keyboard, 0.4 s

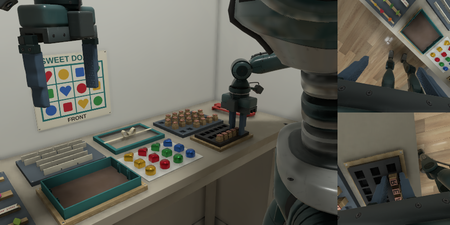R 228 366 898, 0 100 0, 66 0 -75, 27. L -156 103 431, 0 100 0, 34 0 94, 110. Base. Camera 398, 0 32 95, 100 1 0

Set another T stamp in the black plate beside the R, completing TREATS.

R> a1 r21 w3
